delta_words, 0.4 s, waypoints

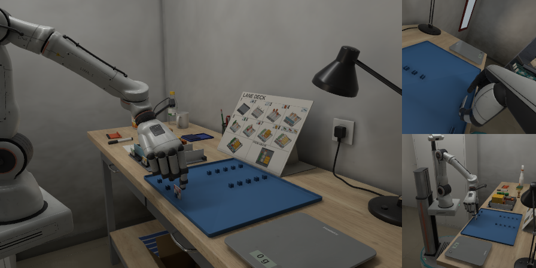R -80 359 915, 16 98 11, 51 1 -86, 32, tips 21 29 176, 21 104 178, 9 62 105, -14 57 94, -31 55 85. Base. Camera 423, 0 23 97, 100 2 0

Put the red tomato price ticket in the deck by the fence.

R right 1 down 10 near 2 tipaway 0t499500500i500499500m500500500r500499500l500500500 B500500500
